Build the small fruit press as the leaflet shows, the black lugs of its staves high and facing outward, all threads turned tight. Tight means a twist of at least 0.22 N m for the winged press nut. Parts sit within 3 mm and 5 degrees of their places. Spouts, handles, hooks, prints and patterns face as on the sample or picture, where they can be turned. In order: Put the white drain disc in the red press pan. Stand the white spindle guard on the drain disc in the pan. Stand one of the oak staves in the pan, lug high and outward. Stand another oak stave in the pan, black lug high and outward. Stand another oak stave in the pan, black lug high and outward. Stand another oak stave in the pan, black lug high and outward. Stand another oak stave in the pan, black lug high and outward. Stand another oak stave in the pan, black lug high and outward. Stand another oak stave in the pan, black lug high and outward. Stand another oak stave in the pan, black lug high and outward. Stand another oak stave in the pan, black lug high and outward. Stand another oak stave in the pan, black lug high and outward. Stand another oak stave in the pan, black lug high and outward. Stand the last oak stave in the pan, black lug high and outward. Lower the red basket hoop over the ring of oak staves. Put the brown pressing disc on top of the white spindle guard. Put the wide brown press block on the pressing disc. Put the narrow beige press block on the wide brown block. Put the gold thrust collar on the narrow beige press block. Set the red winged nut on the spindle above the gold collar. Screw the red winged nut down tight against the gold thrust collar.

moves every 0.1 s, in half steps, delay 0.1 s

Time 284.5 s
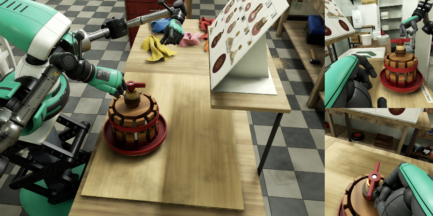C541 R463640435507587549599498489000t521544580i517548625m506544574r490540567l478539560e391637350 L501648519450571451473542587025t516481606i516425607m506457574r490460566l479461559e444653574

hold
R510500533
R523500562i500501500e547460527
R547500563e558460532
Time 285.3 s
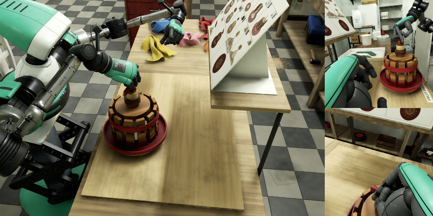C541 R475640446506587549599498490000t521543580i518544623m506544574r490540567l478539560e404630357 L501648519450571451473542587025t516481606i516425607m506457574r490460566l479461559e444653574

R520502423i499504501
R481500424i499505501
R453500437i499504501
R430500468i499505501
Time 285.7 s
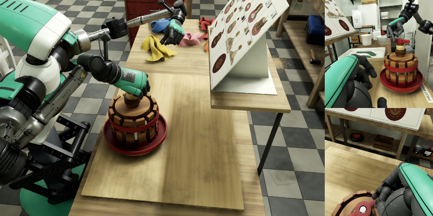C541 R480640432507587549599498489000t521544580i517547624m506544574r490540567l478539560e400635353 L502648519450571451473542587025t516481606i516425607m506457574r490460566l479461559e444653574

R422498501e450508485
R430498536i499504501
R448500560i499504501
R475500561
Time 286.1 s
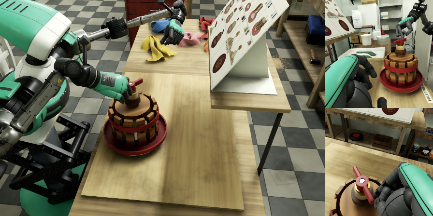C541 R466640431508587549599497489000t521544580i517549625m506544574r490540567l478539560e390638349 L501648519450571451473541587025t516481606i516425607m506457574r490460566l479461559e445653574

R495500549
R503500528
hold
Ri499503501
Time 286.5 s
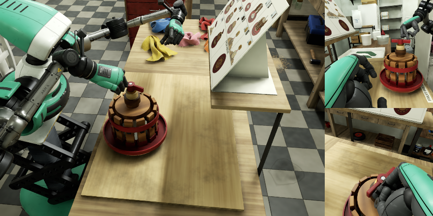C541 R463641441507587549599498489000t521544580i517549625m506544574r490540567l478539560e394634351 L501648519450571451473542587025t516481606i516425607m506457574r490460566l479461559e444653574

R500498500
Ri500499500
R502500504
R505500508i500497499
